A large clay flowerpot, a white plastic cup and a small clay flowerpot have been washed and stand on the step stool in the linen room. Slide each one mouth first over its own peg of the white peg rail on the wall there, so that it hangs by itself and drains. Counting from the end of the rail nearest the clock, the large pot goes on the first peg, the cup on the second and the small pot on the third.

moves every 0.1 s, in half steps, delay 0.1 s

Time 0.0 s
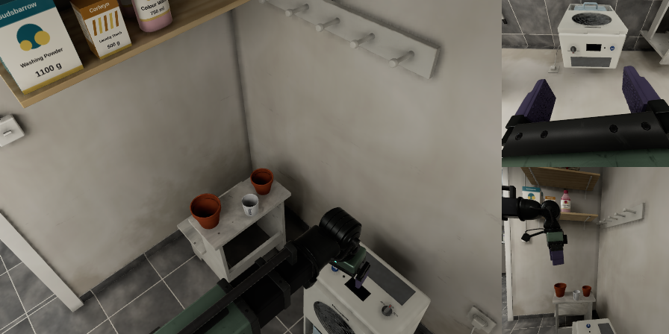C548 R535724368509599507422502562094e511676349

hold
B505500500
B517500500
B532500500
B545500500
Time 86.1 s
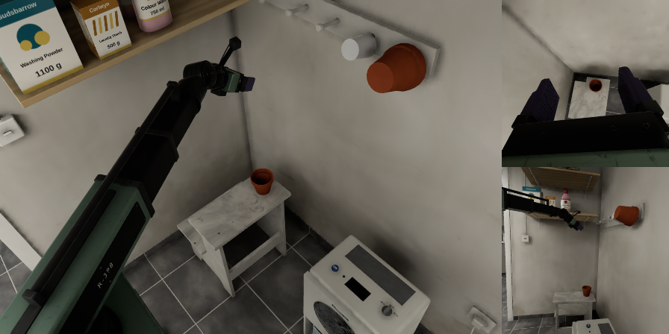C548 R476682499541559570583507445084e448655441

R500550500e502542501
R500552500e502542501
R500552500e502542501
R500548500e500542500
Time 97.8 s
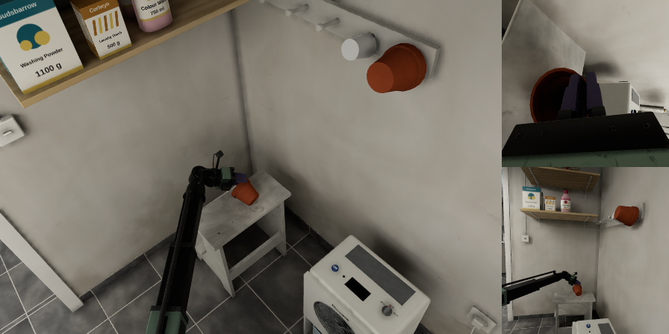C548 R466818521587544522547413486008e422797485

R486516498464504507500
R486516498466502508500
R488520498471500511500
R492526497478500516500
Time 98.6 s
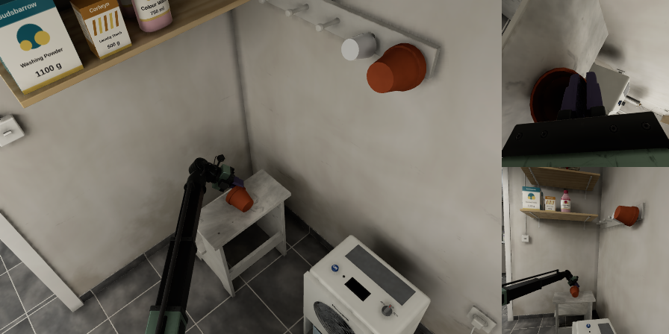C548 R462827520578562500561423518008e422796495

hold
hold
R500504500502500501540
R500504500502500501540
R498504499502502501540
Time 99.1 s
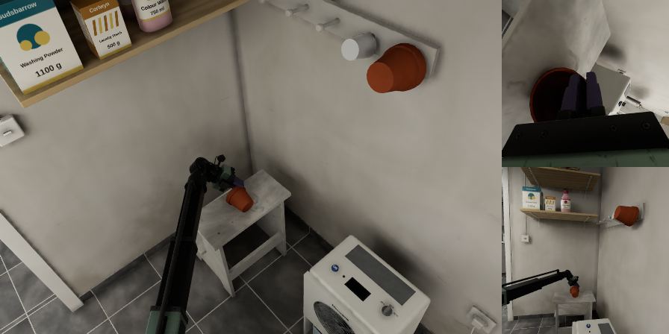C548 R462827520578563500562424519008e422797495

R501502498503502499540
R501498498503500499540
R500500500502500501540
R500500500500500500540
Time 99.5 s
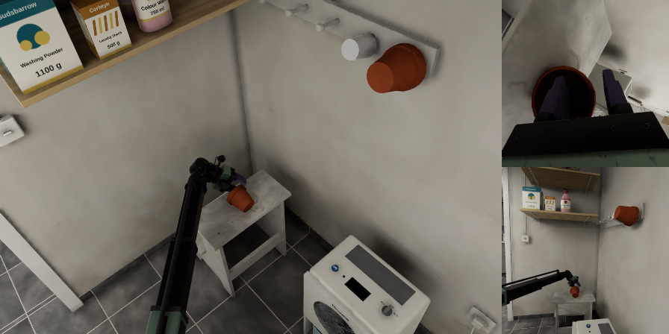C548 R462827520578563500562424518048e422797495

R500498500500500500540
hold
hold
hold
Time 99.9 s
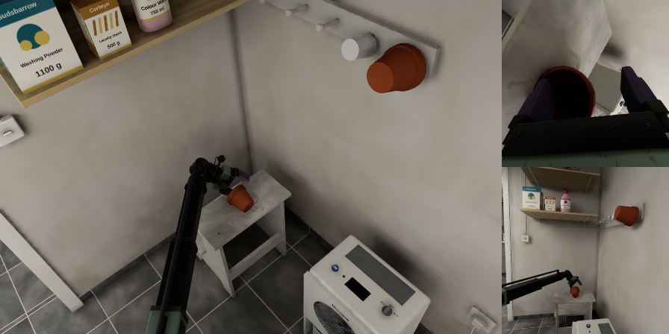C548 R462827520578563500562424518094e422797495

hold
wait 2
R477490507501500492500
R453478516501500484500
R439476513506494483500
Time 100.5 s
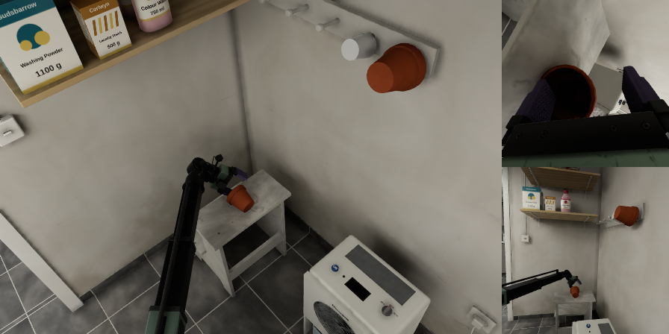C548 R456825521581558500557420518094e416797496

R439480507511490487500
R452488493519484494500
R468498483525478502500
R480502477527476509500
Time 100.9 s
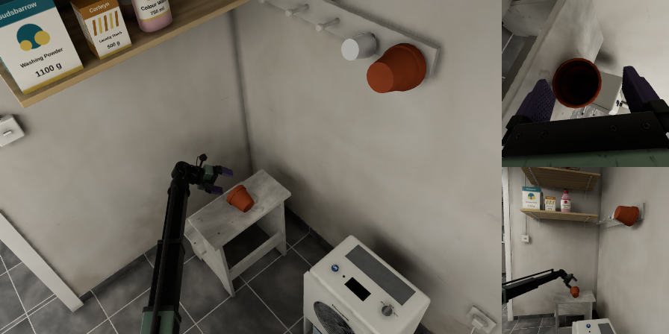C548 R446822520583553517551415513094e406797487

R487504475526476511500
R494502475525478513500
R497502476525478514500
R499500477525476514500
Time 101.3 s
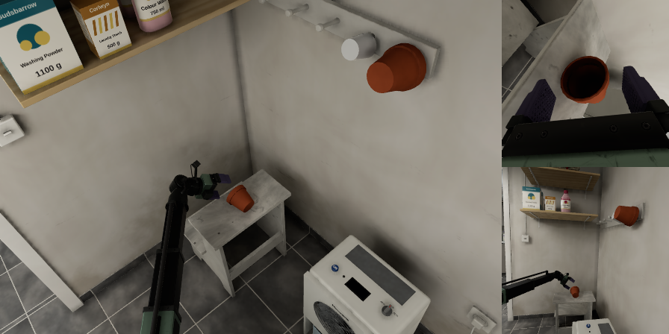C548 R444823515573554541557418506094e408797470

R501498477524476516500
R503498478523476518500
R508496477523478518500
R511496478521478520500
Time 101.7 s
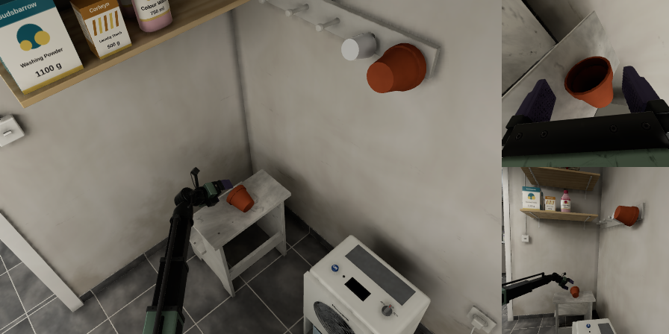C548 R445822510557553563567425502094e416797455

R513496479520476521500
R515494480518476523500
R517494480516476522500
R518496483515476524500
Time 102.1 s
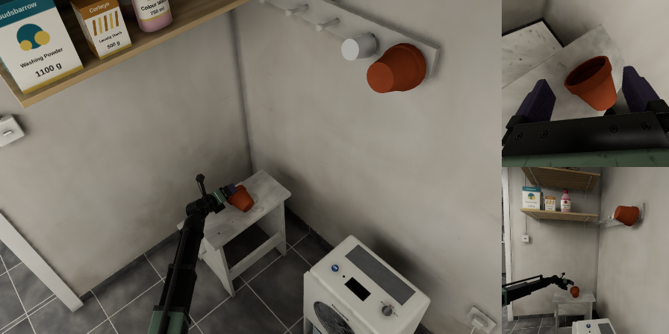C548 R447821506536551578577437505094e427797443

R520496483513476525500
R522494484510476527500
R524494485508476526500
R525496487506474525500
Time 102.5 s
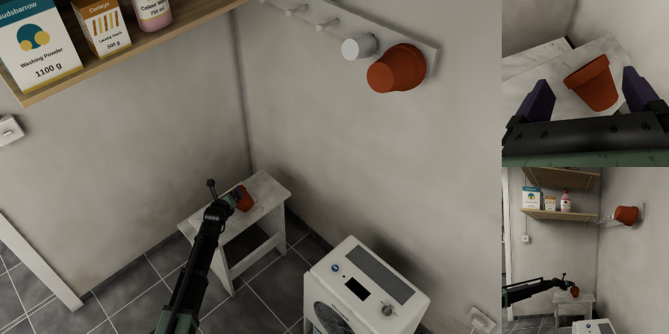C548 R452820502511548587587453515094e441797435

R525496489504474527500
R527496490502474526500
R528496490500472525500
R530500491496472524500
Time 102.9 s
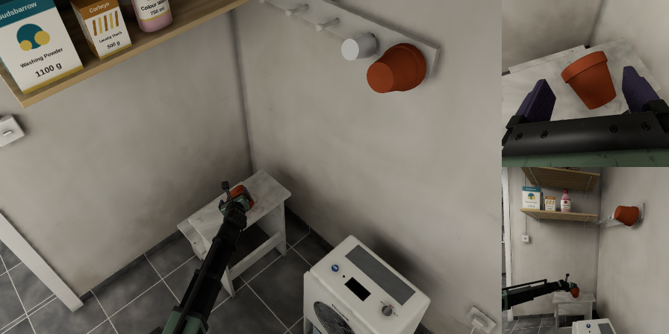C548 R458819499484546587590470532094e457797434

R530502491492472523500
R532504494489470522500
R533506496487470519500
R530510497484470516500
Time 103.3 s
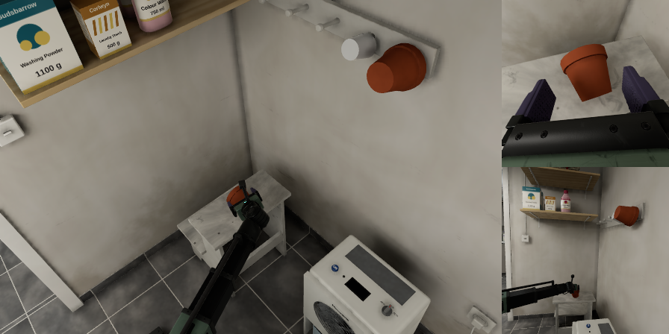C548 R465820498459548578584487552094e473797438

R530512499484472511500
R527512501485476508500
R521510501485480506500
R511506499
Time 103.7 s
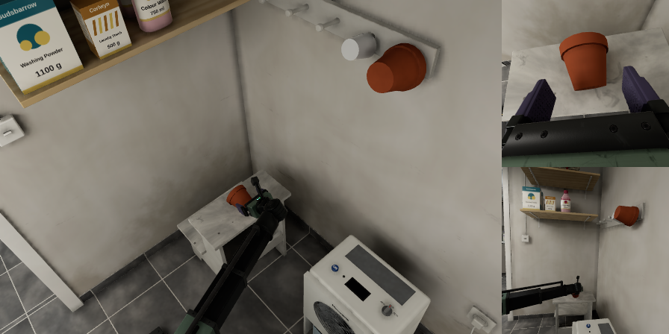C548 R470822498443552563574499568094e486797445

hold
hold
hold
R500506500
R500518500e501518503
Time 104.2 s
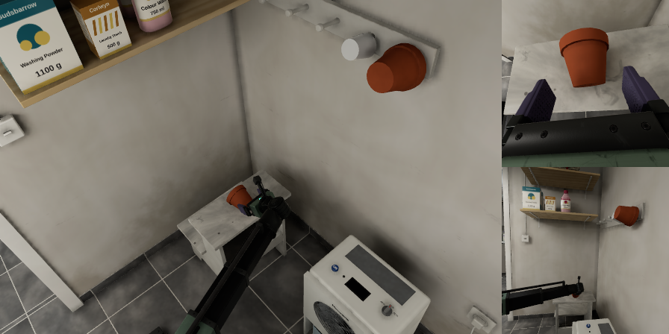C548 R471822498442553562573500568094e487797446

R500534500e501532503
R500548500500498500500e501542504
R500554500e499544504
R500552500e499544502
